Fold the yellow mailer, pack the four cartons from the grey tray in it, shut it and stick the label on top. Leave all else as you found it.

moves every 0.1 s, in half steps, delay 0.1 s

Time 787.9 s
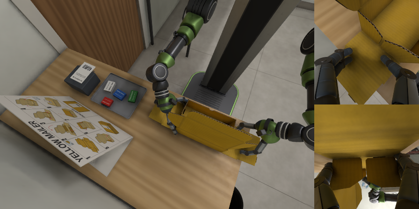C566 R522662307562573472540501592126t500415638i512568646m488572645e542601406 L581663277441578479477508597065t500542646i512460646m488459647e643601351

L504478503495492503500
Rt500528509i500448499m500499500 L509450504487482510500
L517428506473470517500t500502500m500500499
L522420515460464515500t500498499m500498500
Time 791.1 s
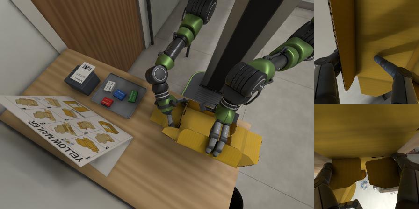C566 R522663306564573476537498593126t500414638i512564647m488572645e542601405 L538629266464548420520587544050t500526643i512459646m488459646e626599351

Rt500529510i500452497 L489548467562502472500t500516502i500505500m500505500
Ri500450497m500497501 L493542474549502477500t500517502i500508500
Rt500529509i500456496m500493502 L497528486529500486500t500516502i500510500m500509500
L505510504502500499500t500516501i500510499m500509499
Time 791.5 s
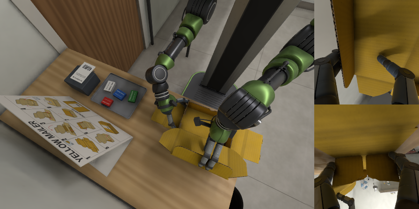C566 R522663306564573476537498593126t500419641i512559648m488572645e542601405 L536636261474579444533562571063t500534644i512454647m488454647e611589335

Rt500528509i500459497 L513492523476500511500t500517501i500510499m500509499
L518476533458500519500t500517501i500509499m500509499
L518466536451500523500t500517501i500509499
Rt500539510i500466498m500479506 L516452528451500523500t500515500i500509499
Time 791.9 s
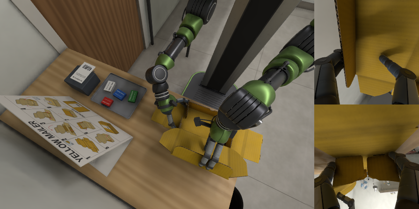C566 R522663306564573476537498593126t500419641i512559648m488572645e542601405 L536634262472573438530568567065t500540645i512457647m488457647e614592338

L510434517454502521500
L507414512468502513500
L508398514489500504500t500499500m500501500
Ri500463498m500477505 L515402531502500499500t500494500i500498500m500496500
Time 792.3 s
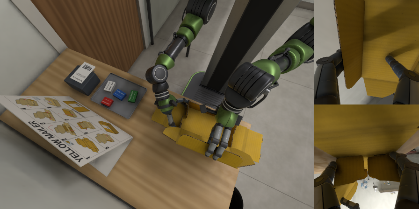C566 R522663306563573475538499593126t500421642i512561647m488573645e542601405 L538622265464552422522586547073t500555645i512465646m488464646e623598348

L526422559t500489501i500494501m500495501
L529450564t500490500
R502498503499500503500 L523474545t500493500
Li500498500m500499500
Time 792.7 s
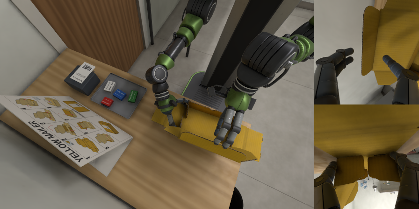C566 R522663306564573475537499593126t500421642i512561647m488573645e542601405 L541608273465553423522585548068t500546646i512461647m488460647e624598350

hold
R502500499 Lt500499500
hold
hold
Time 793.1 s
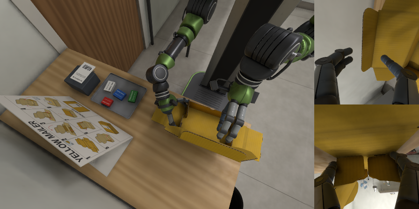C566 R522663306563573475537500593126t500422642i512562647m488573645e542601406 L542607275465553423522585548066t500543645i512459647m488459647e625599351

hold
Rt500535508i500462498 L505498504
hold
L504500503
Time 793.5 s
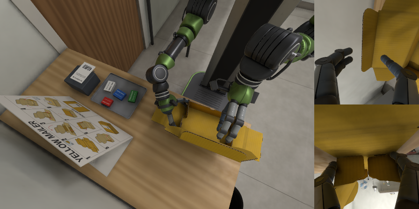C566 R522663306563573475537500593126t500422642i512562647m488573645e542601406 L542607275465553423522585548066t500542645i512459647m488459647e625599351

hold
hold
hold
R500500500 L535522506514496517500t500495500i500505500m500505500
R500500500500502500500 L568546510527492536500
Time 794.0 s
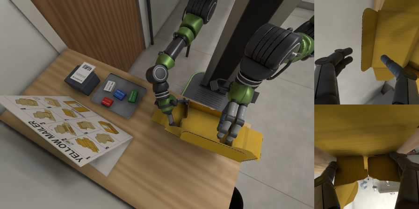C566 R522663306563573475537500593126t500421642i512562647m488573645e542601406 L543607275464553423522585548066t500542645i512459647m488459647e625599351

R498498501 L592564513535490547500t500495500i500505500m500505500
R500498500499504503500 L597568515535492551500t500496500
R498498501 L600572515535494551500t500487498i500510499m500510499
L600574515535496551500t500496499i500504499m500504499
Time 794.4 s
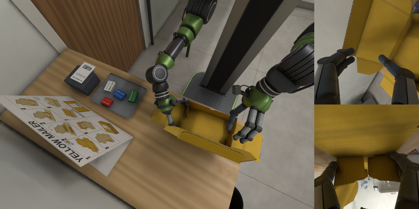C566 R522663306563574474538500592126t500421642i512562647m488573645e542601406 L558619278453557432496575566055t500536645i512464647m488464647e641602359

R497498502500504500500 L604574513533498550500t500501500i500499500m500499500
R496500500 L603574509531502547500i500496500m500496500
R496500500500504500500t500534508i500461498 L605568495519506535500
R496500500498504501500 L600558479506514524500i500499500m500499500
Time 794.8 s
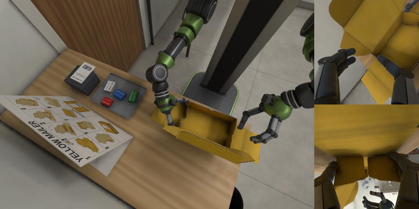C566 R521663306562574473540500592126t500421642i512562647m488573645e542601406 L576632280436553444476556580051t500534645i512466646m488466646e652602374

R496498500498506501500 L585542471489528509500
L565528469477540499500
R498498501 L546516472468548492500
R498500501500502500500 L537508475466552492500
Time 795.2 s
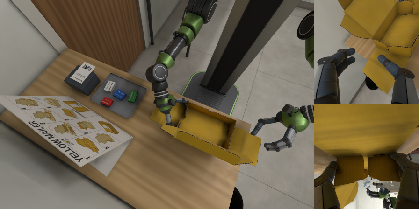C566 R521663306561573471542500591126t500421642i512562647m488573645e542601406 L590639275424545454487560579052t500535645i512466646m488466646e649602373

L530504479464552493500
L524502482466552492500
L521502484466552492500
R499498503 L521502484465552490500
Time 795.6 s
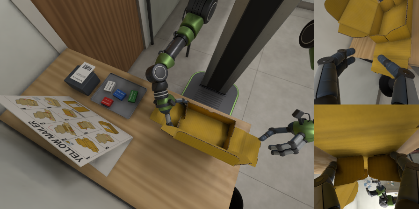C566 R520663306562573471543500590126t500421642i512562647m488572645e542601406 L595640271413540471514576564052t500535645i512466646m488466646e648603363

L518504483465552490500
Rt500533508i500460498 L516502484466552489500
R500498500500502500500 L515502485466552489500
L515502485465552487500
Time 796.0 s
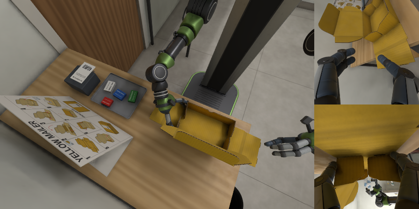C566 R520663306561573471543500590126t500421642i512562647m488572645e542601407 L598641268409541492536586537052t500535645i512466646m488466646e647602354

L513506486467552486500
R499498503 L513508486466550484500
L508516486468546479500
L505528488468542472500
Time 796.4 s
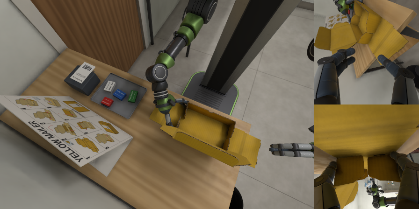C566 R520663306561573471544499590126t500421642i512562647m488572645e542601407 L601643266414549511550587505052t500535645i512466646m488466646e647601346

L494554497477528463500
L486572503485512460500
L485556506491502471500
hold
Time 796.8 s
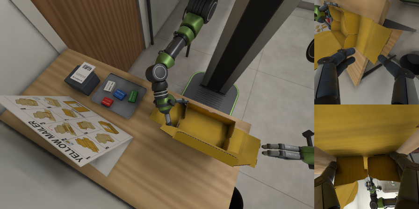C566 R520663306561573471544499590126t500421642i512562647m488572645e542601407 L600653265429568517566573485052t500535645i512466646m488466646e644600343

L499506503
hold
Rt500532508i500459498
hold
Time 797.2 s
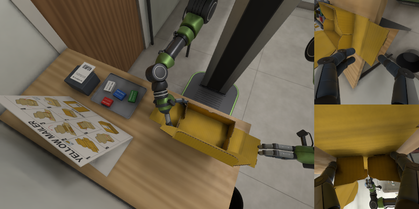C566 R520663306561573471544499590126t500421642i512562647m488572645e542601407 L600655265431571515569571484052t500535645i512466646m488466646e643600344

hold
R499498503
R500498504 L498498501
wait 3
L497508504
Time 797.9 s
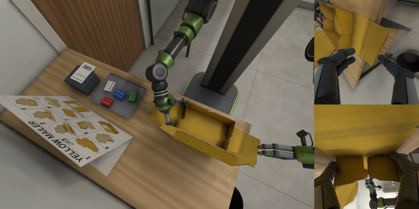C566 R520663306561573470544499590126t500421642i512562647m488572645e543601407 L599655265431571515569571485052t500535645i512466646m488466646e643600344

L494518506
L489522509
L485520510
L483510511
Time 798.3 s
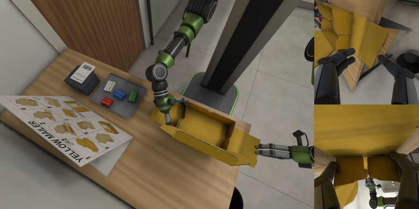C566 R520663306561573471544499590126t500421642i512562647m488572645e543601407 L598658266431571515569571485052t500535645i512466646m488466646e643600344

L482504512500502500500
L480500513
L480500513
L485500510
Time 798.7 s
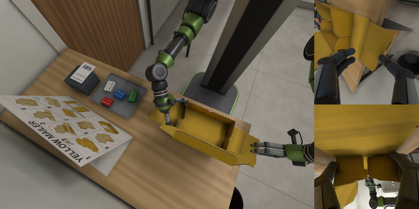C566 R520663306561573471544499590126t500421642i512562647m488572645e543601407 L595659267431571516569570484055t500538645i512466646m488466646e643600345

Rt500531508i500458498m500479505 Lt500496500
R504498500498502501500 Lt500493500
Lt500492500
Lt500491500
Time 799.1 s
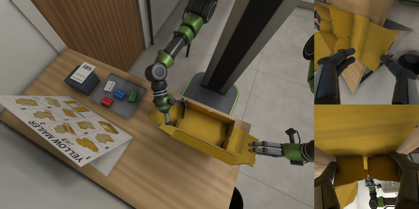C566 R519662306561574471544500590126t500420642i512562647m488572645e542601407 L594659268432572515570570484058t500541646i512466646m488466646e642600345

L496498505t500490500
L494494506t500489499
L494490506t500488499
L494484506t500487499
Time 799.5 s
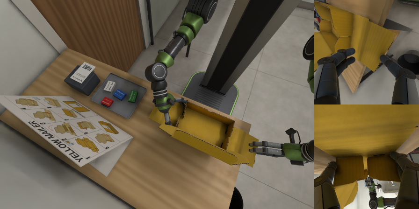C566 R519662306561574471544500590126t500420642i512562647m488572645e543601407 L594659268432572515570570484057t500540646i512466646m488466646e642600345

L492480507t500487499
L490474508t500486499
L485470510
L480466513t500486498
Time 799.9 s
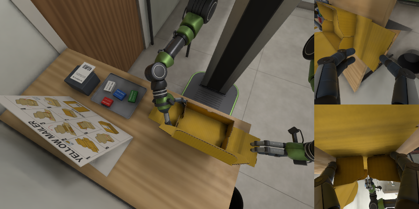C566 R519662307561574471544500590126t500420642i512562647m488572645e542601407 L594655268432572515570569483056t500539646i512466646m488466646e642600346

L476466515t500486498
L480478513
hold
L490500508
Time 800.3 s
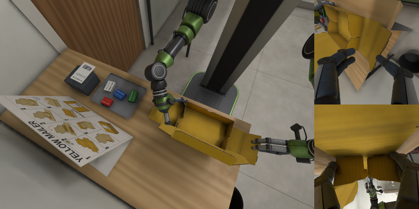C566 R519662307561574471544499590126t500420642i512562647m488572646e542601407 L591650269432572515570569483046t500529644i512466646m488466646e642600346

Lt500498501
Lt500501501
Rt500531508i500457498m500480505 Lt500504502
Lt500506502
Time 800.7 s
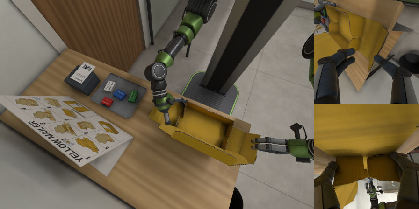C566 R519662307561574471544499590126t500420642i512562647m488572646e542601407 L591649269432572515570570484043t500526644i512466646m488466646e642600346

Lt500507502
Lt500507502
Lt500506502
Lt500505501
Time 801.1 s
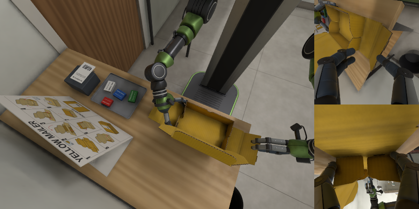C566 R519662307561574471544499590126t500420642i512562647m488572646e542601407 L591649269432572515570570484050t500533645i512466646m488466646e642600346

Lt500503501
hold
hold
Lt500498500
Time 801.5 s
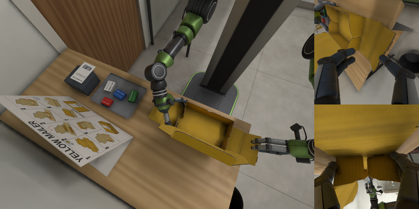C566 R519662307561574471544499590126t500420642i512562647m488572646e542601407 L591649269432572515570569483056t500539646i512466646m488466646e642600346

Lt500496500
L490498510i500501500m500501500
L478484514t500495499
L466476521t500499499i500500501
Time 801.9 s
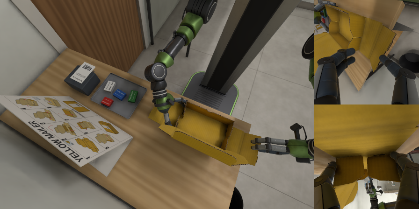C566 R519662307561574471544499590126t500420642i512562647m488572646e542601407 L591649269432572515570569483056t500539646i512466646m488466646e642600346

L456474527t500493499i500505499m500505499
Rt500530508i500456498 L459482525t500486498i500511498m500511498
L473492517t500480496i500516496m500516497
L504494500502500508500t500502502i500497501m500497501
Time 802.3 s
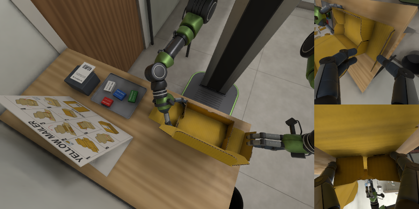C566 R519662306561574471544499590126t500420642i512561647m488571646e542601407 L584645273432572515570570484040t500529644i512472645m488473645e641601347

L547488481505500518500t500509503
L578500471506498527500t500514503
L587528472508498530500t500509502
L568558483508494527500t500505501
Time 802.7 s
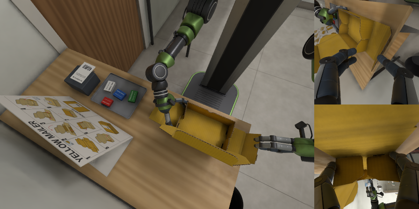C566 R520662306561573470544500590126t500419641i512561647m488571646e543601407 L592644269424563517562577486050t500535646i512468647m488468647e643601347

Ri500458498m500482504 L531572499512482518500t500499500m500499500
L490562515512476509500t500497499
L460538527508480502500t500496499
L449504531503486501500
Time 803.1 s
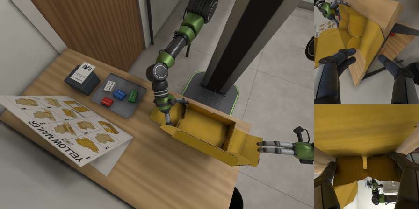C566 R520663306561574470544500590126t500419641i512561647m488571646e543601407 L596655269416553513553585498051t500536646i512467647m488467647e645601347

L451472527500488500500
L457446522500484500500
L455428523499478503500
L451424523501468506500
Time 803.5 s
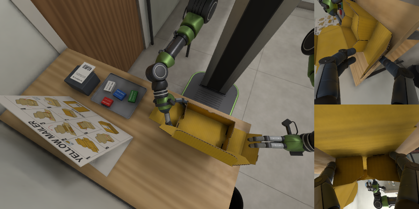C566 R520662306561573470545500590126t500419641i512561647m488571646e543601407 L588650273416554506554584503050t500535646i512467647m488467647e645602353

L444430527505456509500
L447446525513446511500t500498500
Rm500484504 L458464519521442513500
L473482508528444514500t500497500
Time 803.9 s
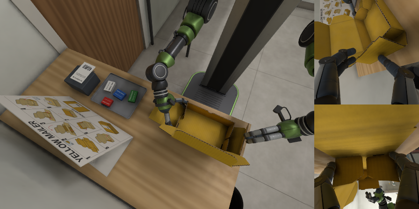C566 R520662306561573470545500589126t500419641i512560647m488570646e543601407 L578639277415550484547586521051t500535646i512467647m488467647e647603362

L482492501535448517500
L489498497540454519500
L492500498546458520500
L494500497547460522500
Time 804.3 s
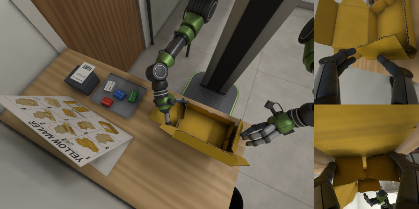C566 R520663306561574470545500589126t500419641i512560647m488570646e543601407 L575637277418548468527581552048t500533646i512467647m488467647e648603366

L495500498548462521500t500501500
L497502499549462523500
L498502501549464523500
L502506503549464523500t500502500
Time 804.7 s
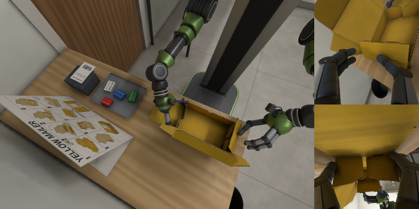C566 R520663306561574470545500589126t500419641i512560647m488570646e543601407 L574637276420547462501563578048t500532645i512467647m488467647e647603364

L502508503549466523500t500503500
L502512503550468525500
L502514503550468525500t500503500
L502516503551470526500t500504500
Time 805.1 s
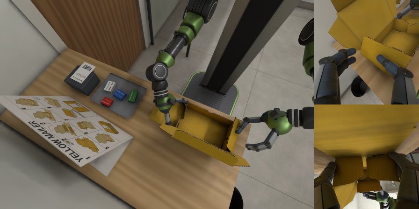C566 R520663306561574470544500590126t500419641i512560647m488570646e543601407 L574639276422548461475534591048t500532645i512467647m488467647e648603365

Rt500532509i500458498m500485504 L503518505550470527500
L501518506549470530500
R501498502500500500500 L501518506547470531500t500504501
L502516508548470533500
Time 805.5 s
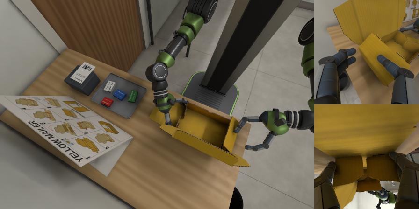C566 R520663306561574470544500590126t500419641i512560647m488570646e543601407 L574642277421547461455499589049t500534645i512467647m488467647e648603365

L500514509548470533500
L500514512549470530500
L496514514550470527500
L494514517551472526500
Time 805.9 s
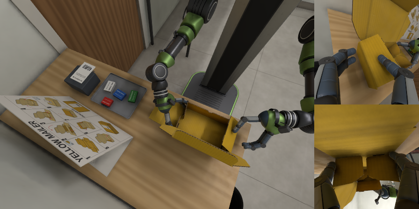C566 R520663306561574470544500590126t500419641i512560647m488570646e543601407 L574645278420544460443463574051t500535646i512467647m488467647e648603368

L492512518553472525500
L491512521552472524500t500501500
L492512523554472523500
L493510520545476519500
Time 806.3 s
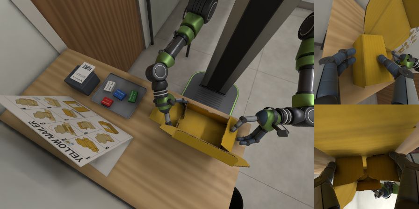C566 R520663306561574470544500590126t500419641i512560647m488570646e543601407 L573647281420545461441434546051t500536646i512467647m488467647e650602372

Rm500486503 L496506514527486512500
Lt500499500
hold
hold
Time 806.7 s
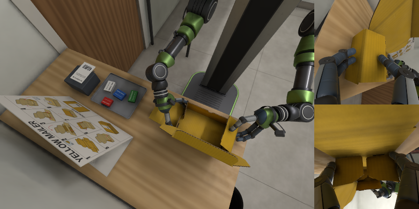C566 R520663306561574470544500590126t500419641i512560647m488570646e543601407 L572648283420546462443423529051t500536646i512467647m488467647e651602375

Rt500518506i500476501m500493502 L485512506490500483500
Rt500502500i500498500m500499500 L473526513482500467500t500498500
Rt500499499i500501500m500501500 L469528515476500452500
Rt500497498i500503500m500502500 L476522514472500445500
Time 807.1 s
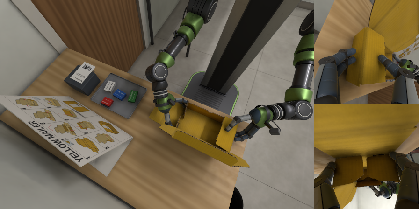C566 R520663306561574470544499590126t500418640i512561647m488572646e543601407 L569652284426552458434433534052t500536646i512467647m488467647e652602376

Rt500496498i500504501m500503501 L483518510470500441500t500497500
Rt500492495i500511500m500508497 L487516510472500445500
Rt500490494i500522494m500512494 L492510507481500462500
Rt500490493i500525490m500510494
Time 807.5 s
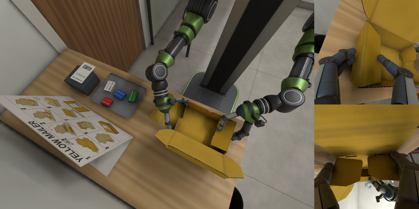C566 R520662306561574470544500590126t500412637i512567648m488579644e543601407 L566655286447566448416466542050t500534646i512467647m488467647e655602378

Rt500496497 L500500500497500495500
Rt500501501i500505496m500500499
Rt500504503i500498500m500498501
Rt500506505m500497502
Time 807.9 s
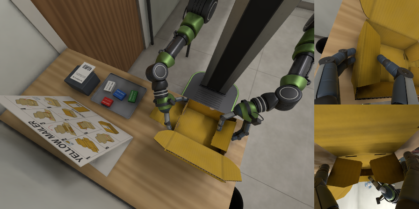C566 R520662306561574470544500590126t500407633i512587640m488586639e543601407 L566655286450568446414471543049t500534646i512467647m488467647e656601378

Rt500507505i500498501m500497502
Rt500506504 L501502502
Rt500503501i500497501m500495502 L501504502499500498500i500504500m500504500
Rt500511505i500490504m500487505 L497512504495500487500i500505500m500505500
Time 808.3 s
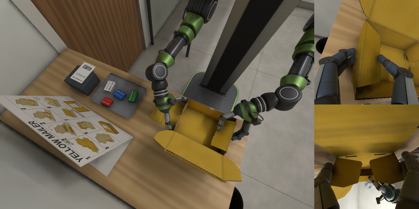C566 R520662306561574470544500590126t500413638i512584641m488585640e543601407 L566655286450568446414471543049t500534646i512467647m488467647e656601377

R503500501t500520508i500482507m500480508 L494520506488500475500i500505500
Rt500525509i500480507m500478508 L497522504484500468500i500505500m500499500
Rm500481507 L504526500483500469500i500505500
Rt500518508i500493503m500484507 L511532496484500472500t500494499i500505499m500505499
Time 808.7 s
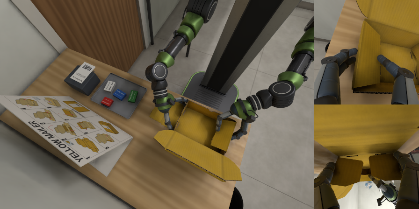C566 R519662306561574470545500589126t500418640i512566647m488579642e542601407 L565656286459569440412486545047t500534645i512471647m488468647e657601377

Rt500510505i500504500m500490505 L516538496487500473500
Rt500505503i500508498m500493503 L516540496493500479500
Rt500502501i500510497m500497501
Rt500501501i500508497m500499501
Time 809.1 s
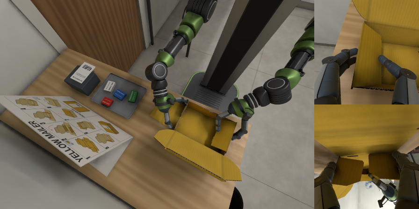C566 R519662307561573470545500589126t500418641i512569647m488577644e542601407 L566656285465567435411498545046t500536644i512473647m488471646e657601376

Rt500500501i500506498m500500501
Rt500500501i500505498m500501500
Ri500503499
Rt500501500i500499500
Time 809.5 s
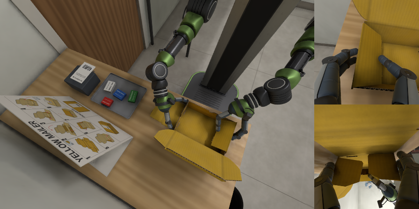C566 R519662307561573469545500589126t500415640i512577645m488578644e543601407 L566656285465567435411497545047t500536644i512473647m488472646e657601376

R504500495t500501499i500498501
Rt500499499i500500501m500502499
Rt500497498i500502500m500504498
Rt500496497i500504498m500505496
